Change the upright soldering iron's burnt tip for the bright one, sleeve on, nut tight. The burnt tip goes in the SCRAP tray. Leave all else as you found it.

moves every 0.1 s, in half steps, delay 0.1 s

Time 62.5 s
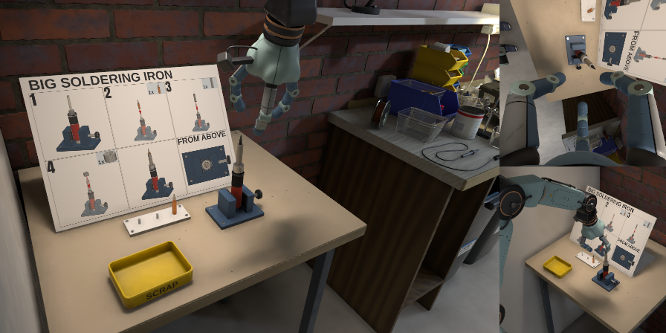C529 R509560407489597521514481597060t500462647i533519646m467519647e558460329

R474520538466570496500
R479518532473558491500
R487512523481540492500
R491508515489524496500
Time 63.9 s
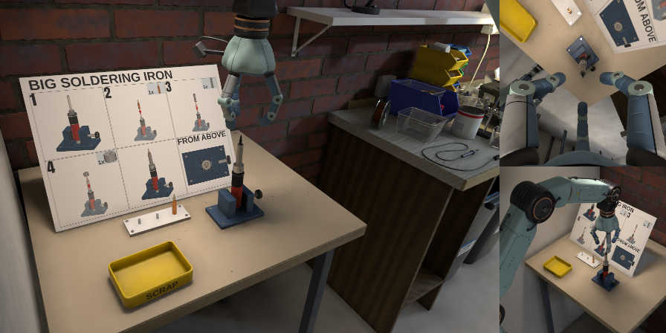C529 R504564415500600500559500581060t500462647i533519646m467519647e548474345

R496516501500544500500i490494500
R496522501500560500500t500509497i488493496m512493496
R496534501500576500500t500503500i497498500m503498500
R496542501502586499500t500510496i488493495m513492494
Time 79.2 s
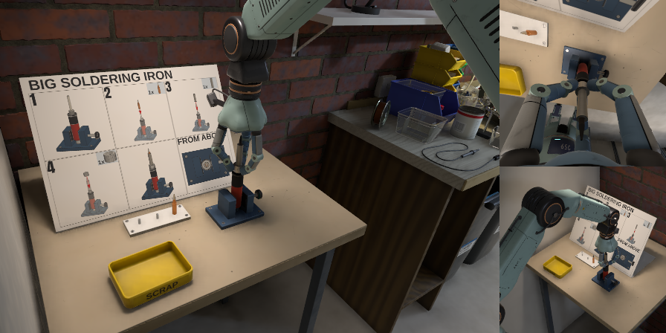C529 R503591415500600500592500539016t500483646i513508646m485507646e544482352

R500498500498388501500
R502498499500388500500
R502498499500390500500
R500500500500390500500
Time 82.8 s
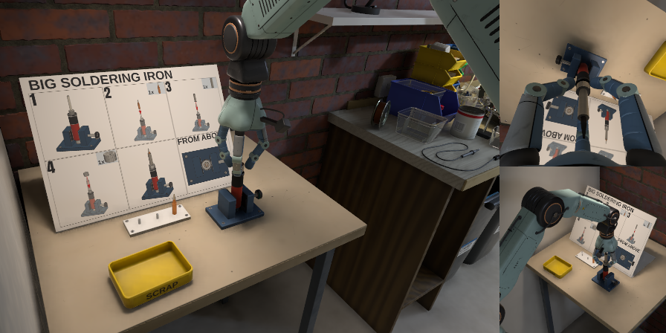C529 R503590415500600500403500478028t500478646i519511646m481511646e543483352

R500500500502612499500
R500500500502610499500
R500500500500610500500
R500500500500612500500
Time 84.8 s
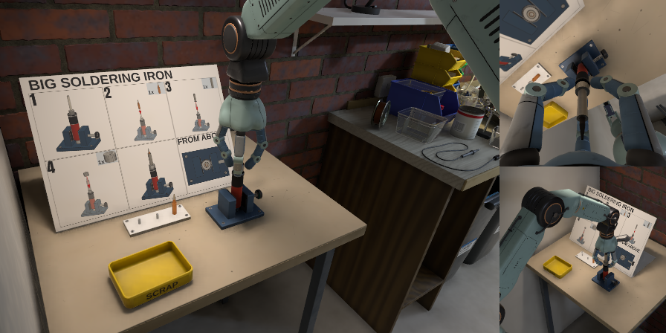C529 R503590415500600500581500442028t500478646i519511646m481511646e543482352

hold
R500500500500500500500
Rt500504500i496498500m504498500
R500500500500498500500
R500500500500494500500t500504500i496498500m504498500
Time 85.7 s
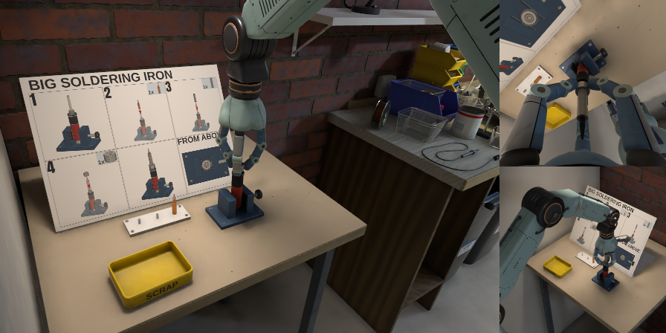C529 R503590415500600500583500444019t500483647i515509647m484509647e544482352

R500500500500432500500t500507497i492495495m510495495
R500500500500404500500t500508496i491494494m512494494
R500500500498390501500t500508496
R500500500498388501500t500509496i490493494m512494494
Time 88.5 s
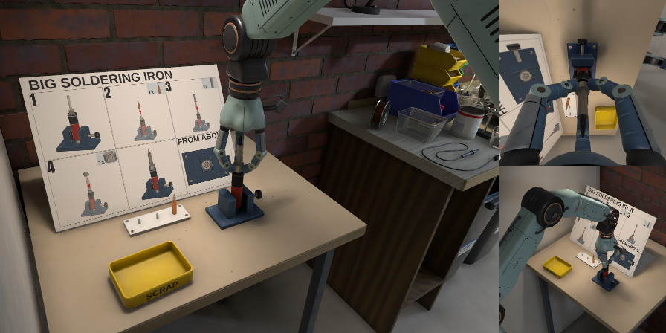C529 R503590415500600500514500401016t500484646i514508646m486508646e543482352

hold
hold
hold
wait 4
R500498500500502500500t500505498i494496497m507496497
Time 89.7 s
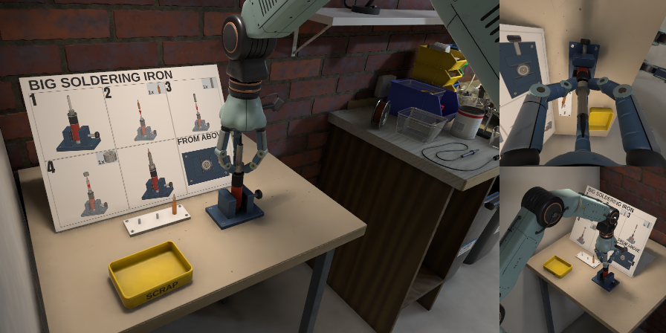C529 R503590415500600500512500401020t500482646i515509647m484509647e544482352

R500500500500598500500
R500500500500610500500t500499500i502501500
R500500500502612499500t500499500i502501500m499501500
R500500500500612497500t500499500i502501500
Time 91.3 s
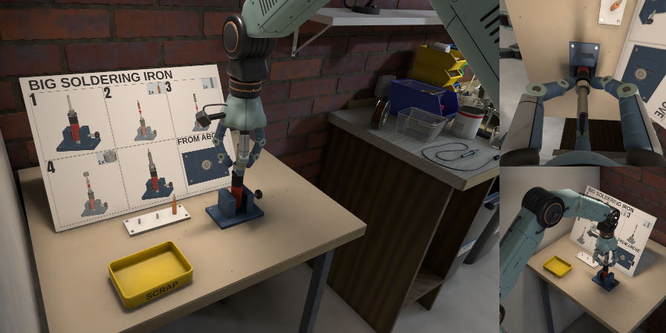C529 R503590415500600500507500600028t500478646i519511646m481511647e544482352

R500500500500612500500
R500500500500612500500
R500500500500610500500
R500500500502612499500
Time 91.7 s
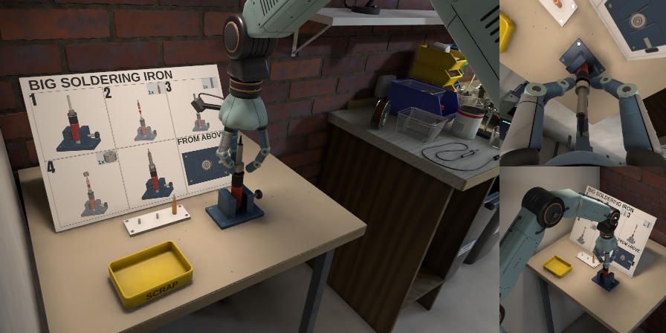C529 R503590415499600500578501562028t500478646i519511646m481511647e544482352

R500500500502612499500
R499500498500612500500
R500500500500612500500
R500500500499612498500
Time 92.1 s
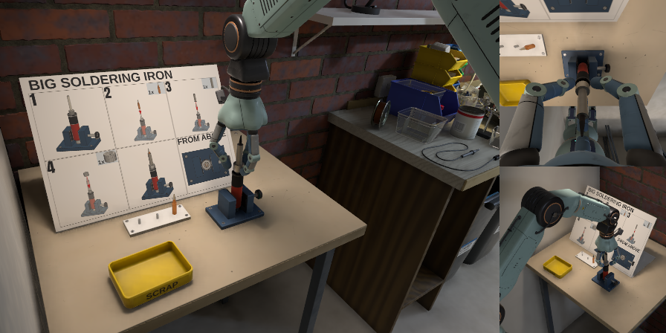C529 R503590415499600500599501484028t500478646i519511646m481511647e544482352

R500500500499606498500
R500500500500566500500
hold
hold
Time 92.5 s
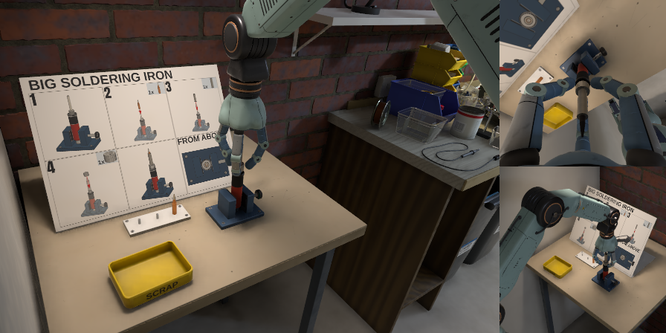C529 R503590415500600500579500439028t500478646i519511646m481511647e544482352

R500500500500500500500
hold
Rt500504500i496497500m505498500
R500500500500498500500
R500500500500494500500t500504500m505497500
R500500500500490500500t500504501i496498500m505497500
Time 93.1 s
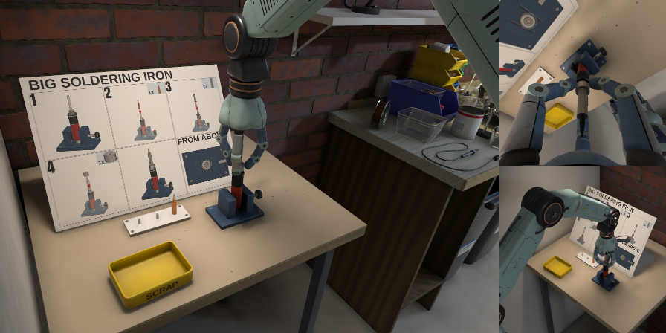C529 R503590415499600500580500440021t500482646i516509647m484509647e544482352

R500500500500486500500t500502500i496498500m500499499
R500500500500478500500i498499499m503498498
R500500500500464500500t500505497i493496496m509495495
R500500500500432500500t500508496i491494494m512494494
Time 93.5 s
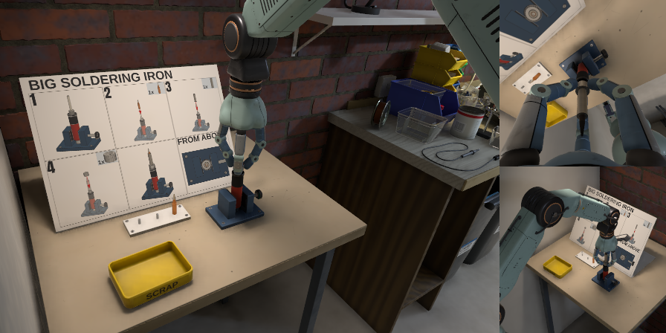C529 R503590415500600500589500455018t500483647i514509647m485508647e544482352

R500500500500404500500
R500500500500392500500i492493495
R500500500500388500500t500508496i491493495m513495494
R500498500498386501500t500509496i489492494m514494494
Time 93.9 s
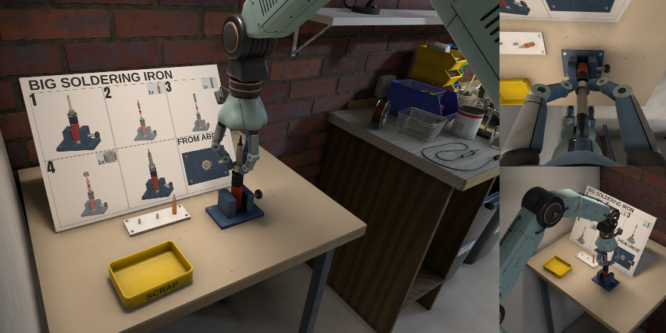C529 R503590415500600500596500529017t500483646i514508646m486508646e544482352

R500498500498390501500t500510495i488492493m514494493
R500500500501390502500
R500500500501390502500
R500498500500390500500
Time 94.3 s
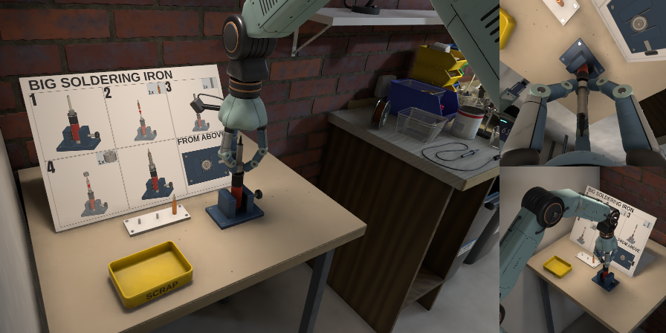C529 R503590415500600500552500585016t500484646i514508646m486508646e544482352

R500500500498390501500
R500500500498388501500
R500498500500388500500
R500498500500390500500
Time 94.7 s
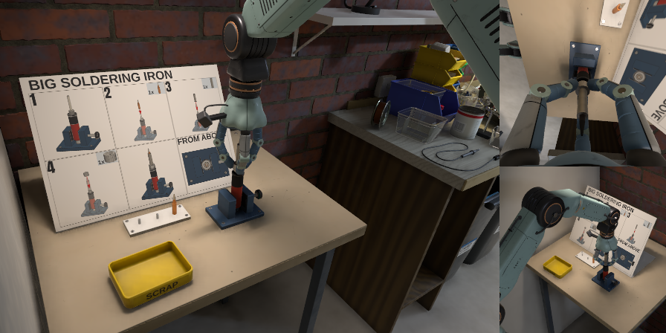C529 R503590415500600500472500596016t500484646i514508646m486508646e544482352

R500500500500390500500
R500500500500388500500
R500498500500390500500i489491493m514494493
R500498500498388501500
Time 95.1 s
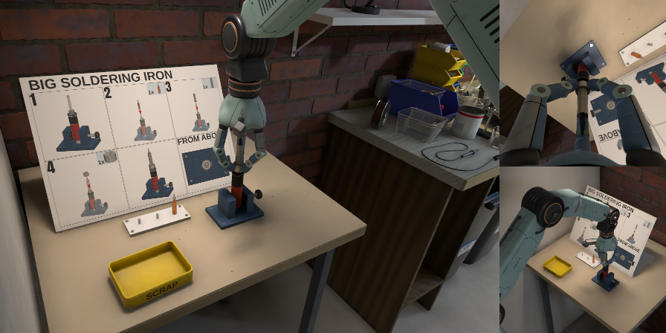C529 R503590415500600500406500535016t500484646i514508646m486508646e543482352

R500500500498390501500
R500500500500388500500
R500498500500388500500
R500498500500390500500
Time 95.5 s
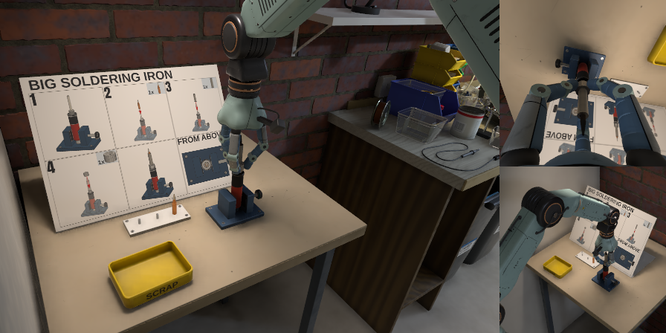C529 R503590415500600500411500454016t500484646i514508646m487508646e543482352

R500500500500390500500
R502500499500388500500
R500500500500388500500
R501498502498386501500
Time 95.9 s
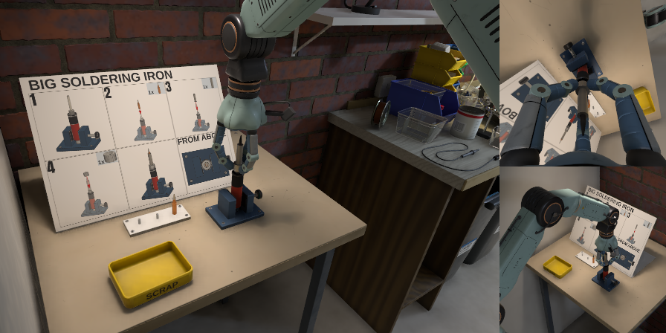C529 R503590415501600500474501403016t500484646i514508646m487508646e543482352

R501498502498396501500
R501500502501434502500
R500500500501476502500
R500498500500496500500
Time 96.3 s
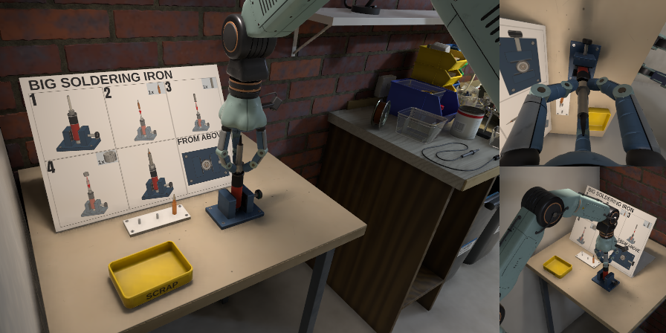C529 R503590415500600501523501403016t500484646i514508646m487508646e544482352

Rt500508496i490493494m511494494
Rt500506498i492494496m509495496
Rt500504498i494495497m507496497
Rt500502499i498498499m502499499
R501500502500506500500t500499500i501500500m499501500
R501500502500524500500t500497500i503501500m498502500
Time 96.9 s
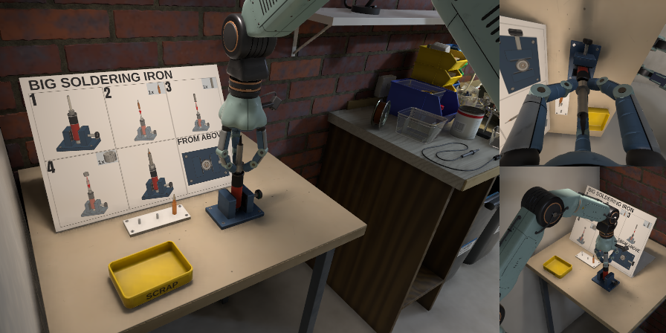C529 R503590415500600500523500403018t500483646i515508646m486509647e544482352

R500500500500546500500t500496500i503502500m497502500
R500500500500576500500
R500500500502600499500t500499500
R500500500500610497500t500499500i501501500m498501500
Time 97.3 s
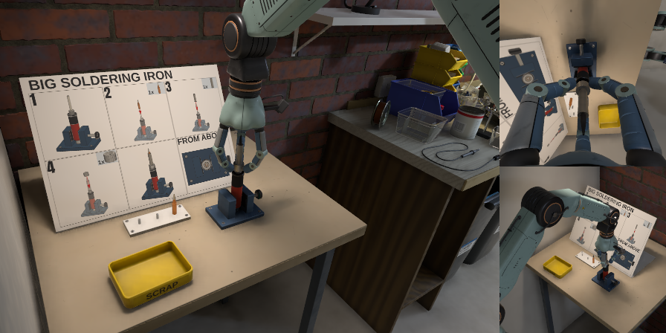C529 R503590415500600500490500401025t500479646i518510646m483511647e544482352

R499500498499610498500i501501500
R500502500500612500500t500499500
R500500500500614500500
R500500500500612500500
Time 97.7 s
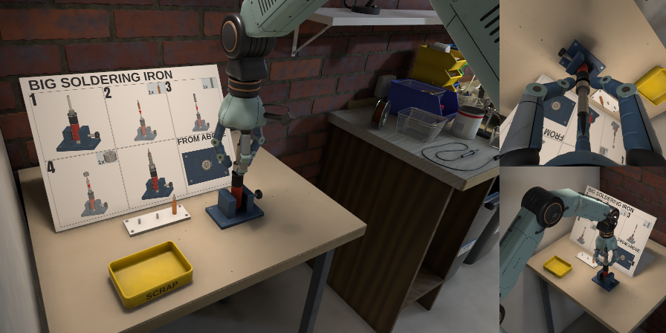C529 R503590415501600500414501449028t500478646i519511646m481512647e543482352

R500500500500610500500
R500500500500612500500
R500500500502614499500
R500500500502612499500t500499500
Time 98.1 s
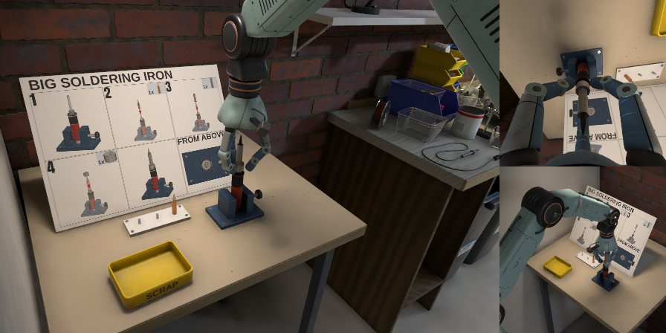C529 R503590415500600500402500519028t500478646i519511647m481512647e544482352

R500500500500612500500
R500500500500612500500
R501500502500612500500
R500500500500610500500
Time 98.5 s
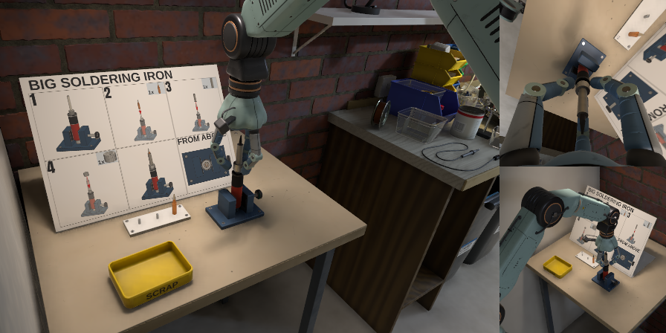C529 R503590415500600500448500586029t500477646i519511647m481512647e544482352

R500500500500610500500
R500500500500612500500
R500500500500610500500
R500500500500612500500
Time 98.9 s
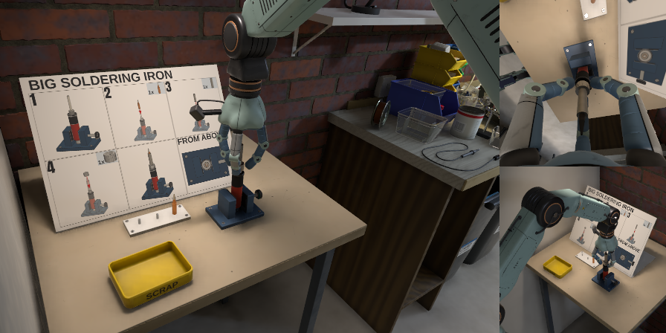C529 R503590415500600500528500596029t500477646i519511647m481512647e544482352

R500500500500610500500
R500500500500612500500
R500500500502614499500
R500500500500612497500
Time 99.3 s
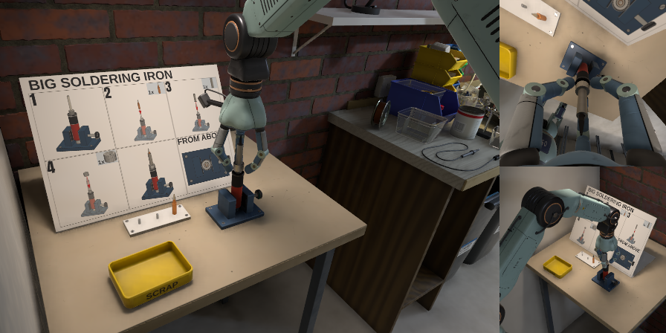C529 R503590415499600500590501544029t500477646i519511647m481512647e544482352

R500500500499612498500
R500500500500612500500
R500500500500606500500
R500500500500564500500
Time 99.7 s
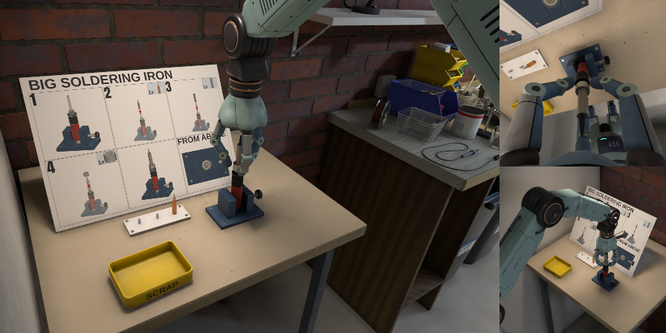C529 R503590415500600500593500463029t500477646i519511647m481512647e544482352

R500500500502524499500
hold
hold
hold
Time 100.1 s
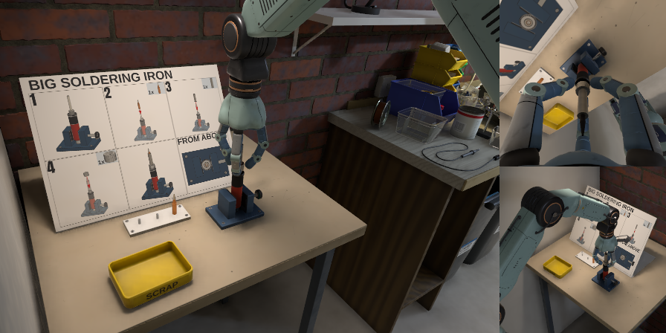C529 R503590415500600501578500438029t500477646i519511647m481512647e544482352

hold
hold
R502502499
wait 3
R500500500500498500500t500504500i496498500m505496499
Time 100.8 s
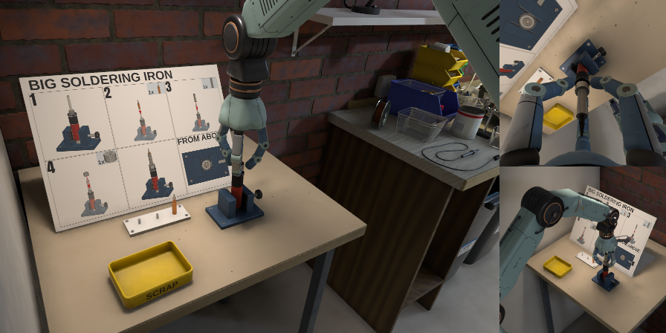C529 R503590415500600501579500438029t500477646i519511647m481512647e544482352

R500500500500494500500
R500500500498492501500t500504500i496498500m504497500
R500500500498488501500t500504500i496497500m504498500
R500498500500476500500t500504500i496497500m499500500
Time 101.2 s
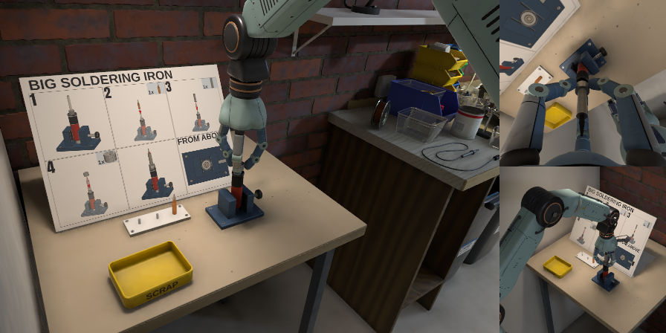C529 R503590415499600500581500442020t500481646i515509647m485509647e544482352

R500498500500462500500t500499500i498499500
R500500500500436500500t500503498i495497497m507497497
R500500500500410500500t500507496i491494494m511494495
R498500501500396500500t500507497i493494495m510495496
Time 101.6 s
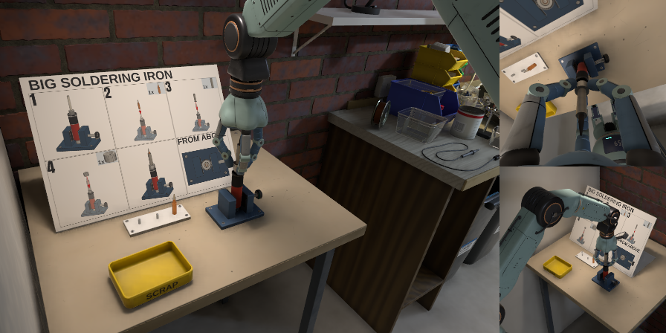C529 R503590415500600500597500476018t500481646i513509647m485508646e544482352

R498498501500396500500t500508497i492493495m509495496
R500498500500396503500t500509496i491492494m510494495
R500498500500394503500i490491494m511493494
R500498500500394500500t500510495i489489492m513493493
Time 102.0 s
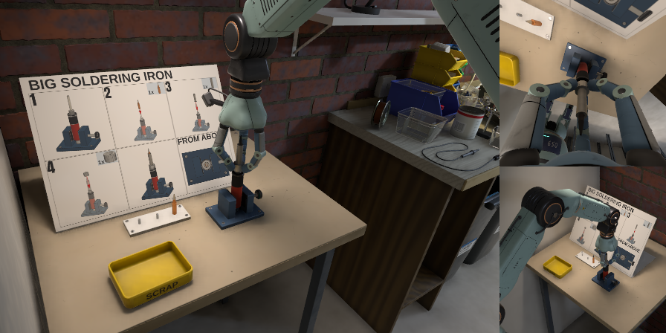C529 R503590415499600500586501551017t500482646i513509646m486507646e544482352

R499498498500392500500
R499498498500394500500i489489493
R499496498500394500500
R499496498498394501500
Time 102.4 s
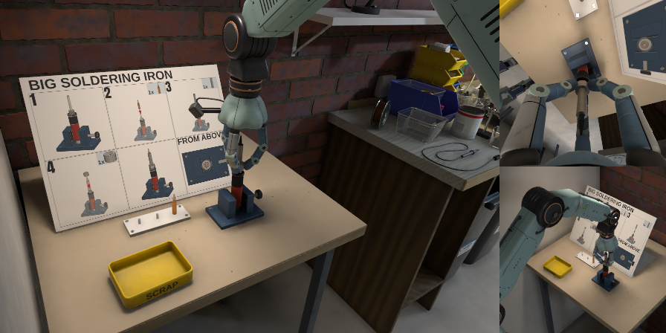C529 R503590415500600500514500599017t500483646i513509646m487508646e544482352

R500496500498394501500
R502496499500394500500
R500496497500394500500
R500496497498394501500i489488492m511492494
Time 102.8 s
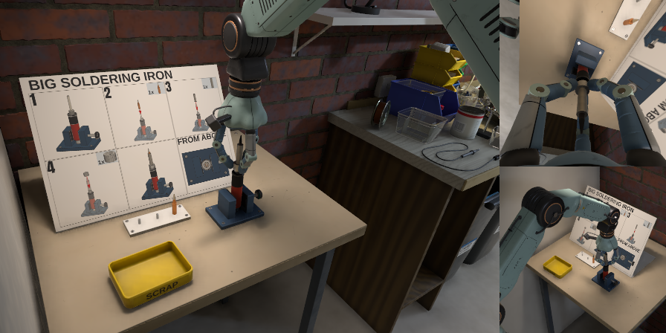C529 R503590415500600500441500580017t500483646i514509646m487508646e544482352

R502496499498392501500
R502496499500394500500
R502496499500394500500
R502496499500396500500
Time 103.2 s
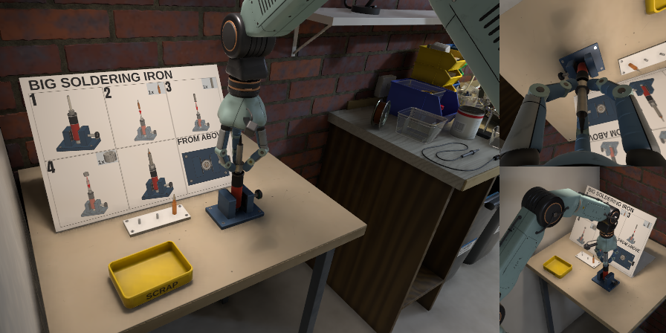C529 R503590415500600500403500523017t500483646i514508646m486507646e543482352

R503496500500396500500
R503496500500394500500
R503496500500394500500
R503498500500394500500
